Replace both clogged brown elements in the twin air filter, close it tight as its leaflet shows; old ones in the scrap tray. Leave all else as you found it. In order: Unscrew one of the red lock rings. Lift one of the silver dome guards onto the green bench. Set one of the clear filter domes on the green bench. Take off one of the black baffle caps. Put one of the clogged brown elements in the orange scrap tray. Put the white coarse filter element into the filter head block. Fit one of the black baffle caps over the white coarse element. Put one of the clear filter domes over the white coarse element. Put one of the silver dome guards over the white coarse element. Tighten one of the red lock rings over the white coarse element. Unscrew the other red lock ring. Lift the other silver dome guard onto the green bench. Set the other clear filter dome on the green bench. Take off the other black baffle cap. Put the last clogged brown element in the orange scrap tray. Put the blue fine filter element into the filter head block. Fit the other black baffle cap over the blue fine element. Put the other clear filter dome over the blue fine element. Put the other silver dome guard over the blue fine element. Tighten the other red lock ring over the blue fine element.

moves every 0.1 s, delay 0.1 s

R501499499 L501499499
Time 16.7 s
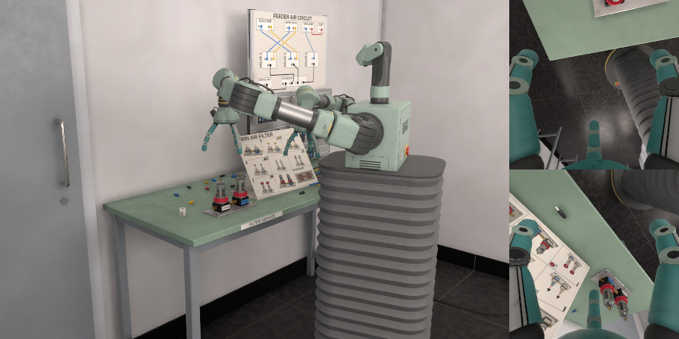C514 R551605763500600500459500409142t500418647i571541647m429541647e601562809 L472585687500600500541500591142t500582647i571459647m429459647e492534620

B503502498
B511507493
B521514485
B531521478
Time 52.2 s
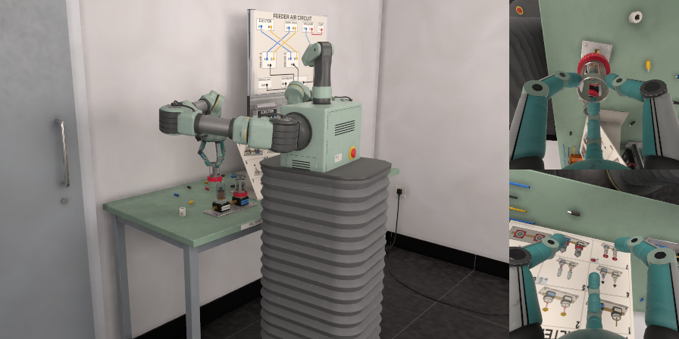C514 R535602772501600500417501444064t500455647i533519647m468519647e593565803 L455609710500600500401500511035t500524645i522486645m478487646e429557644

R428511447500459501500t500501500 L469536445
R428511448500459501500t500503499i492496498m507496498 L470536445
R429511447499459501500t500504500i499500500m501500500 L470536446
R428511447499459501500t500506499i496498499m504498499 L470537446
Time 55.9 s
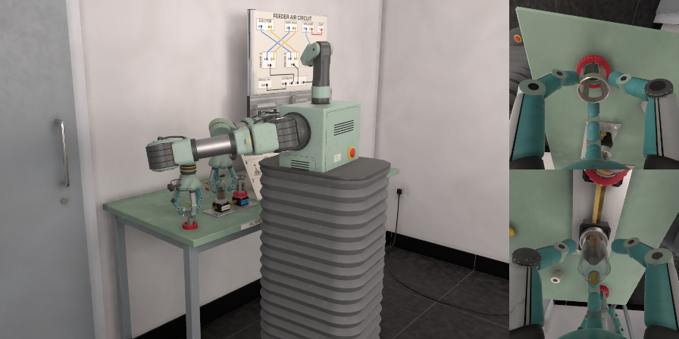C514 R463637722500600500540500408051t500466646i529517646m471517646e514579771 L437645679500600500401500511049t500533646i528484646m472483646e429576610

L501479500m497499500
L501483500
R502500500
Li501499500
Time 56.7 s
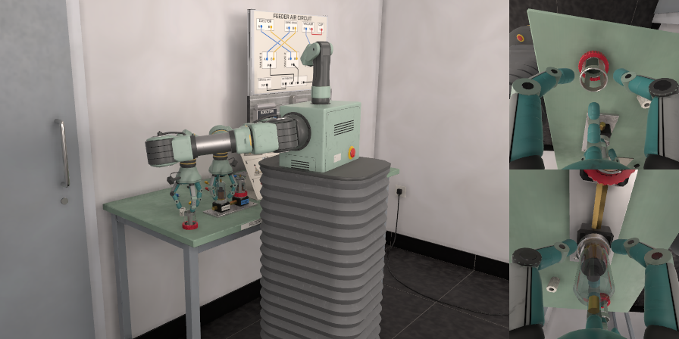C514 R463641722500600500540500408047t500468646i527516646m472516646e514581771 L437639679500600500401500511057t500536647i532481646m468482646e429573609

Rt500504500i497498500m503498500
Rt500504500i497498500m503498500
Rt500504500i497498500m503498500
Rt500504500i497498500m503498500
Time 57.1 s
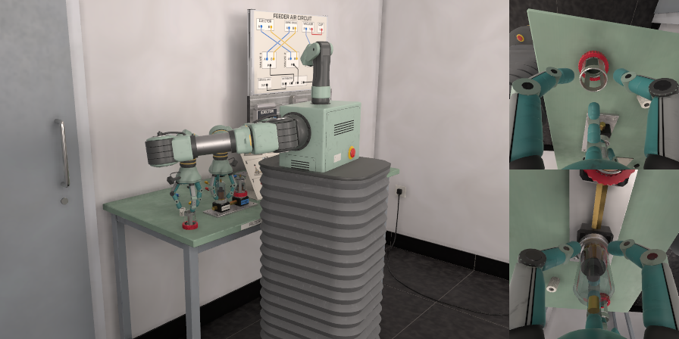C514 R463641722500600500540500408038t500473646i524514646m476514646e514581771 L437639679500600500401500511057t500536647i532481646m468482646e429573609

Rt500504500i497498500m503498500
Rt500499500i497498500m503498500
Rt500503499i497498499m503498499
Rt500508497i491495496m509495496
Rt500514495i485492493m515492493
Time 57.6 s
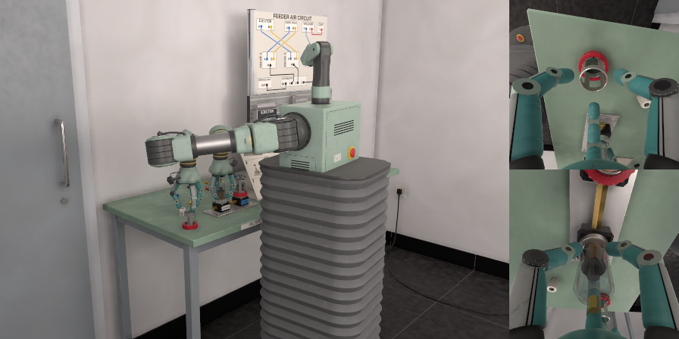C514 R463641722500600500540500408034t500475647i522512646m478512646e514581771 L437639679500600500401500511057t500536647i532481646m468482646e429573609

Rt500513495i485491493m515491493
Ri485491493
L502498500
Ri486491493m515492493
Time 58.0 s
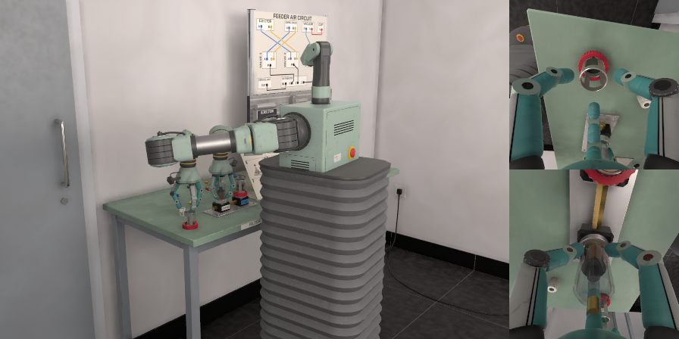C514 R463641723500600500540500408032t500476646i520512646m479512646e514581771 L437639679500600500401500511057t500536647i532481646m468482646e429573609

hold
hold
R501491500
R502483500
R502473500
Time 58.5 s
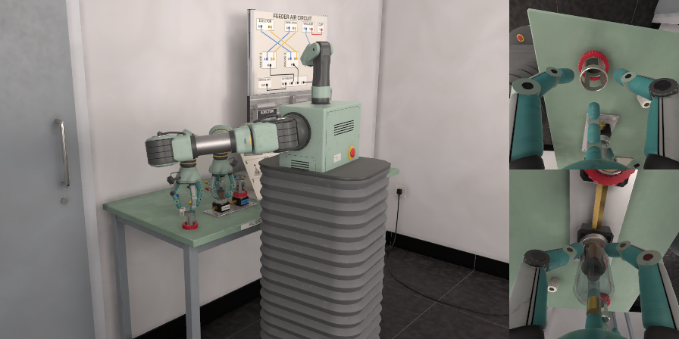C514 R463640723500600501540500408032t500476646i520512646m479512646e514581771 L437638679500600500401500511057t500536647i532481646m468482646e429573609

R502466500
R501461500
R501458500 L502498501t500496500i497502500m503502500
R504452501 L505496506t500488500i490506500m510506500
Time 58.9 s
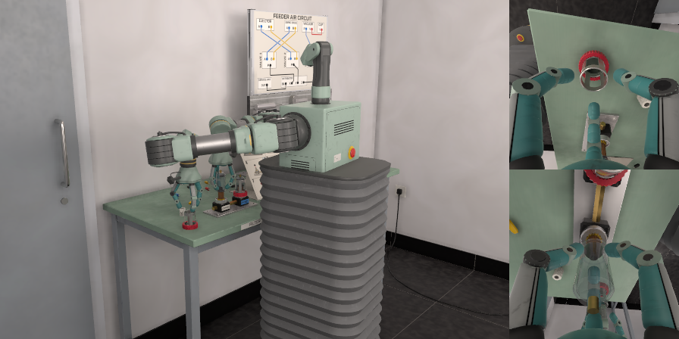C514 R463630722500600500540500408032t500476646i520512646m479512646e514574771 L437638679500600500401500511057t500536647i532481646m468482646e429573609

R509448504 L509494513t500488500m510506500
R526456513 L515489524t500488500i490506500m510506500
R543471522 L521485534t500488500i490506500m510506500
R557487529 L528480544t500492500i490506500m510506500
